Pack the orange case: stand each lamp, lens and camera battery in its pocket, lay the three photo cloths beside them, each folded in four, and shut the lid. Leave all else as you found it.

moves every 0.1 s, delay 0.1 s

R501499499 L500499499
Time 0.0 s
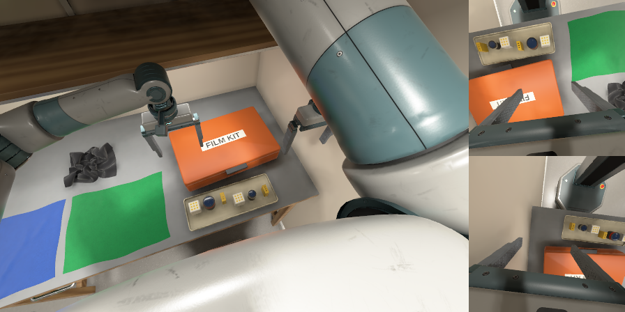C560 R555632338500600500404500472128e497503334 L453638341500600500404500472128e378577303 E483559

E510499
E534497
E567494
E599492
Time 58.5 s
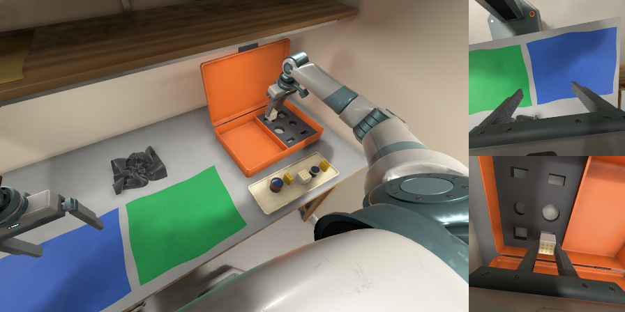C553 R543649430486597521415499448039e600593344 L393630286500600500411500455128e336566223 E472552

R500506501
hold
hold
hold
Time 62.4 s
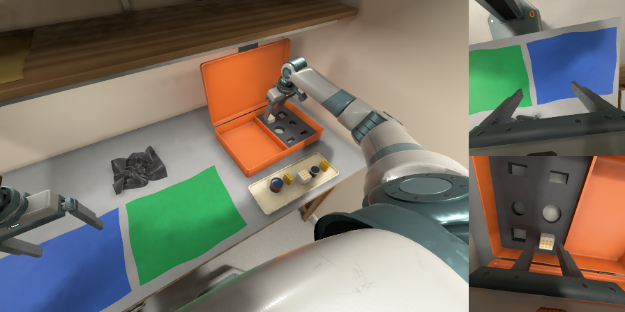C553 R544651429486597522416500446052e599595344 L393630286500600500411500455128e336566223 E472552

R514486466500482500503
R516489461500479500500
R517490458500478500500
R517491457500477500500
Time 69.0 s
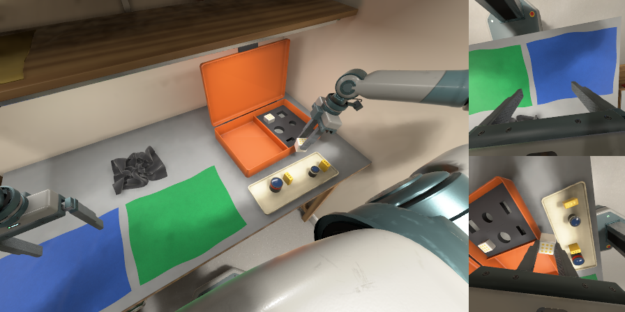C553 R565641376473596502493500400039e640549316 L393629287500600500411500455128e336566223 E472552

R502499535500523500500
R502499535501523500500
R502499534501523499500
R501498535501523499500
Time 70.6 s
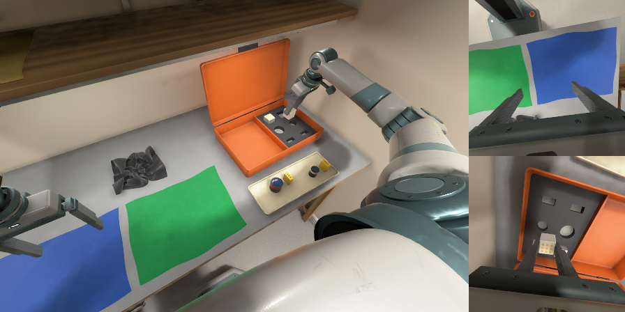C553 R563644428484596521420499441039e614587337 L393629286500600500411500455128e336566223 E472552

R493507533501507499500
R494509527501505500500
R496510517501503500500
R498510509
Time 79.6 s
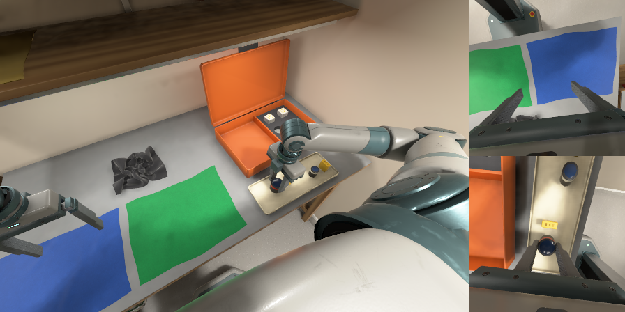C553 R538659340500600501547501412045e622592326 L393630287500600500411500455128e336566223 E472552

hold
hold
R500496499
R500492499
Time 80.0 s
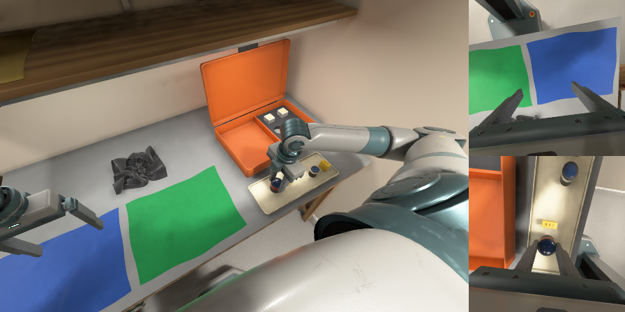C553 R538659340500600501547501412045e622592326 L393630287500600500411500455128e336566223 E472552

R500485500
R500479500
R500472501
R499469503
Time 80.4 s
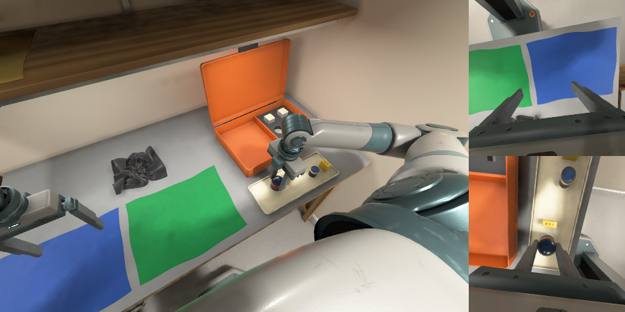C553 R538654340500600501547501412045e622591327 L393630287500600500411500455128e336566223 E472552

R498468510
R499471518
R502478529
R506485537
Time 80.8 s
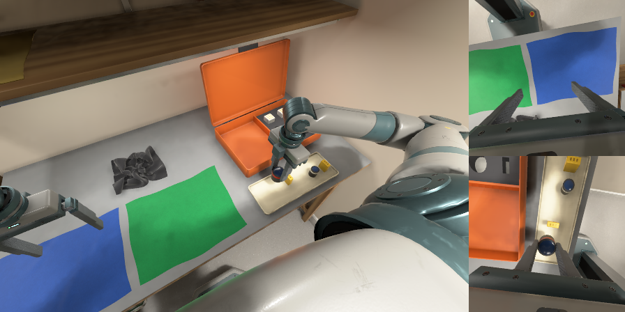C553 R538644344500600501547501412045e621587330 L393630287500600500411500455128e336566223 E472552

R509491544
R512495549
R513497552
R514498553
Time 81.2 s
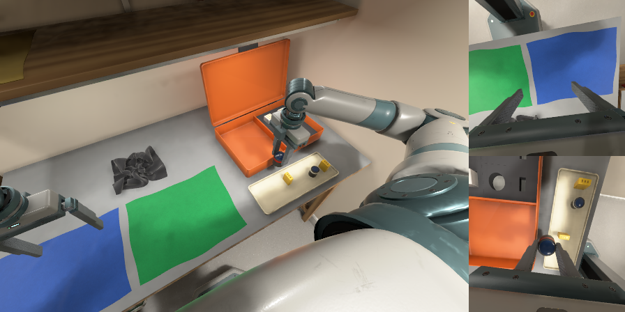C553 R541641360500600500547500412045e621584332 L393630287500600500411500455128e336566223 E472552

R514499552
R513499552
R513500551
R512500550
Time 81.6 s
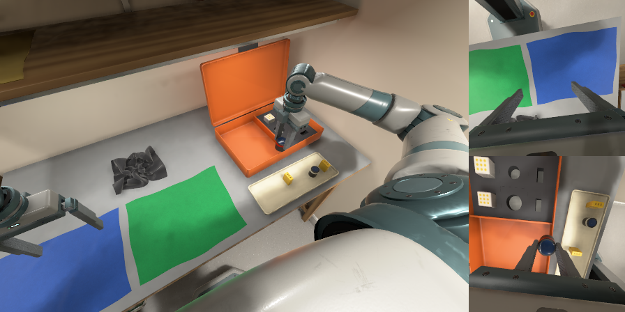C553 R546641378499600500547500412045e620583334 L393629286500600500411500455128e336566223 E472552

R511502548
R509504545
R507506543
R506508540
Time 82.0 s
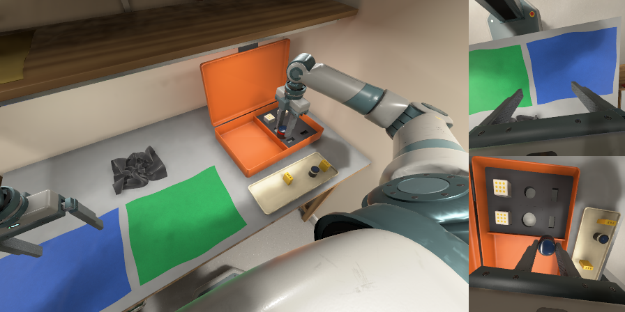C553 R550642393499600500547500412045e615584338 L393629286500600500411500455128e336566223 E472552

R505509539
R504510537
R503511531
R503511524
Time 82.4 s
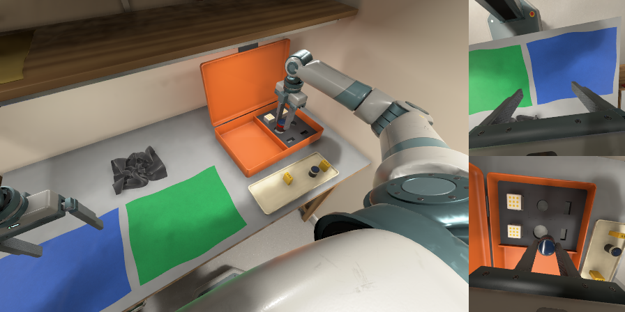C553 R552646408499600500547500412045e608586342 L393629286500600500411500455128e336566223 E472552

R501512514
R501511507
R500508502
R500505500
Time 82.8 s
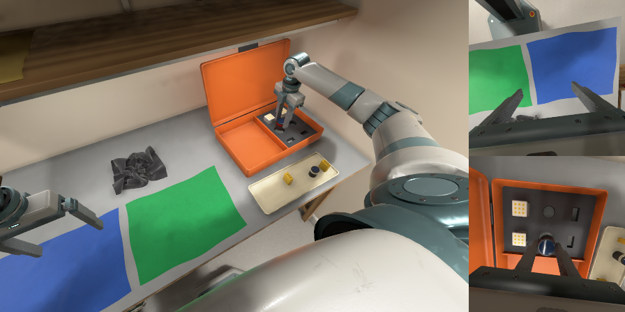C553 R553650413500600500547501412045e604588344 L393629286500600500411500455128e336566223 E472552

hold
R500501499
hold
hold
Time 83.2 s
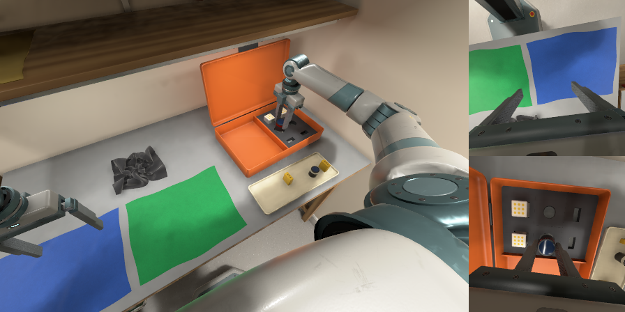C553 R553652414500600501547501412045e604588344 L393629286500600500411500455128e336566223 E472552

hold
R500499499
R500500499
R500502500
R500504500
R500505500
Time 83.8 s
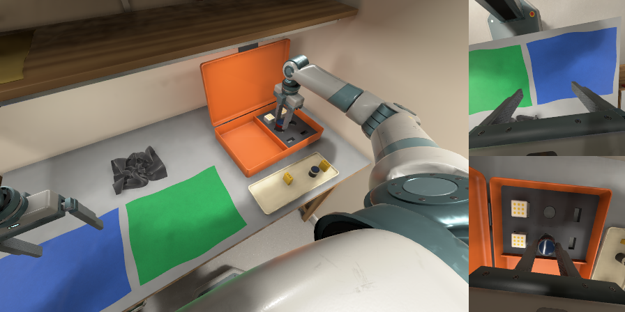C553 R553652414500600501547501412045e603589344 L393629286500600500411500455128e336566223 E472552

R501506500
R501508500
R500508499
R500508499
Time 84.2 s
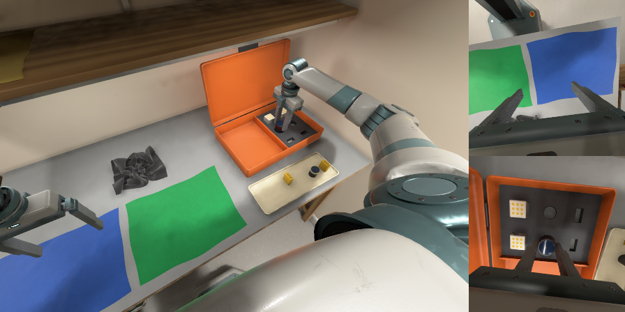C553 R553655414500600500547501412045e603590344 L393629286500600500411500455128e336566223 E472552

R500507499
R500506499
R500504499
hold
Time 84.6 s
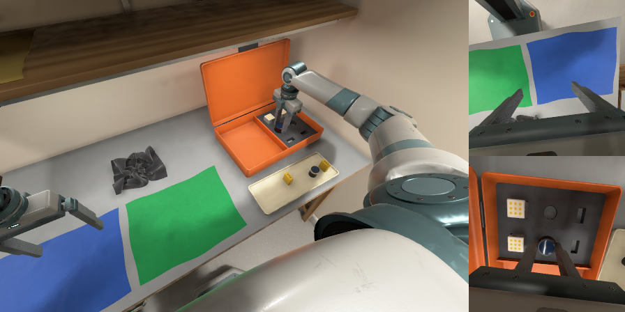C553 R553658414500600501547501412045e602591344 L393629286500600500411500455128e336566223 E472552

hold
hold
R500499499500500500512
hold
hold
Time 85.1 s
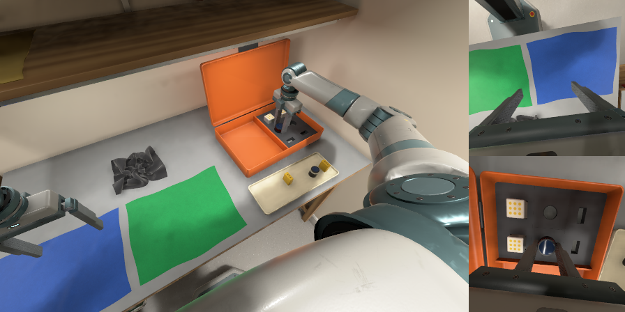C553 R553659414500600501547501412045e602591344 L393629286500600500411500455128e336566223 E472552

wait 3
R500496499
R500492498
R500485497
R502479495
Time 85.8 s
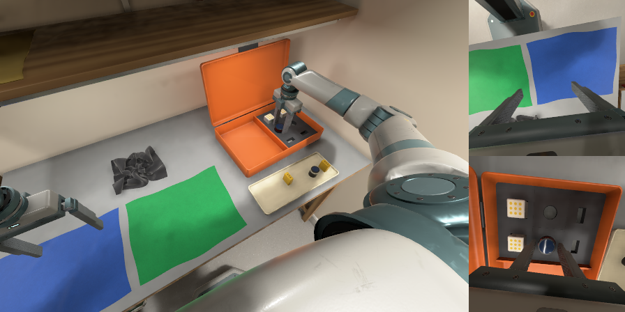C553 R553658414500600500547501412057e602591344 L393630286500600500411500455128e336566223 E472552

R505476489
R509476482500500500496
R513478471
R517480462500500500497
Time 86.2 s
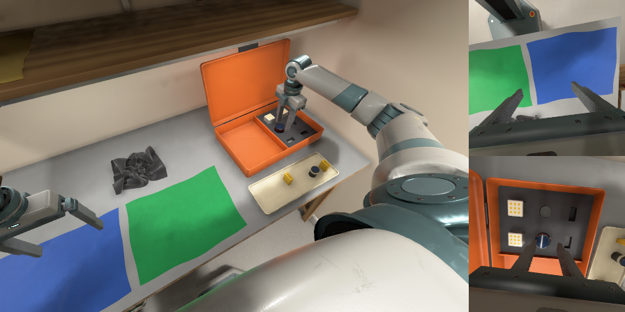C553 R555650410500600501547501412053e606588343 L393630286500600500411500455128e336566223 E472552

R520484455
R521487452
R522491450
R521494450
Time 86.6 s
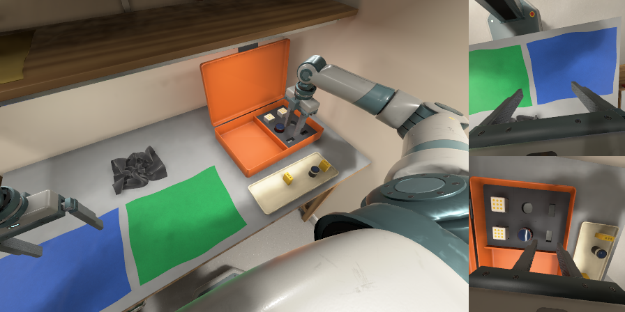C553 R561645396500600502547502412050e619581335 L393629286500600500411500455128e336566223 E472552

R521497450
R521499450
R521501449
R521502448
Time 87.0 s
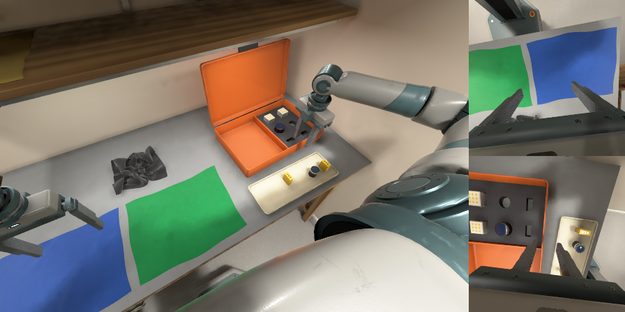C553 R567644381500600502547502412050e632569325 L393629286500600500411500455128e336566223 E472552

R521502448
R520503451
R517506458
R513511466
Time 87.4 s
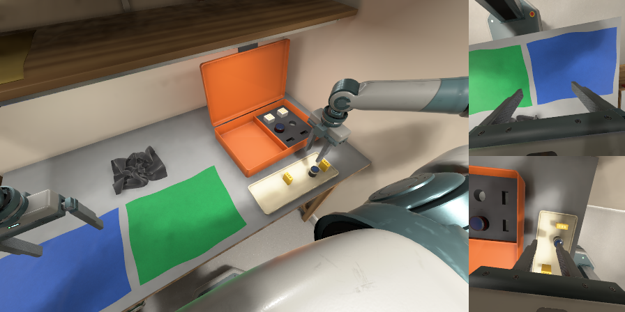C553 R575645362500600502547501412050e640550316 L393629287500600500411500455128e336566223 E472552

R509517477
R505522486
R502524493
R501523497
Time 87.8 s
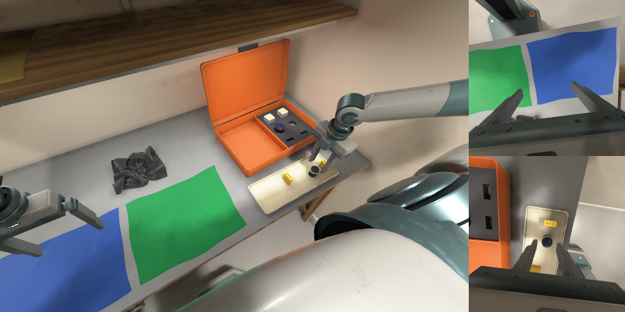C553 R578651355500600501547501412050e641543314 L393630287500600500411500455128e336566224 E472552

R500518499
R500515499
R500510499
R500506499
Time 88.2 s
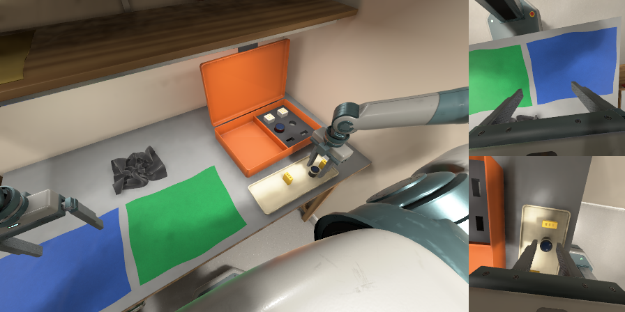C553 R578659354500600501547501412050e641548315 L393630287500600500411500455128e336566223 E472552

R500502499
hold
hold
R500499499
hold
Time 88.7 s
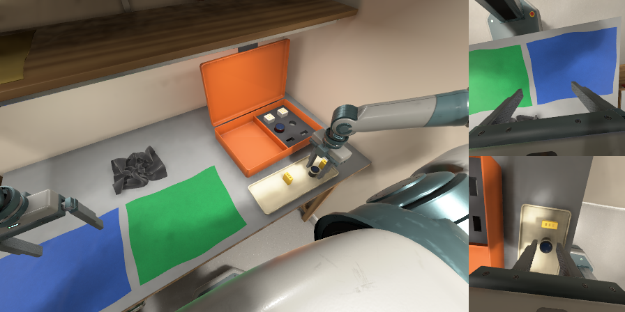C553 R578660354500600501547501412050e641549315 L393630287500600500411500455128e336566223 E472552

hold
R500499499500500500496
hold
R500499499500500500496
hold
R500499499500500500496
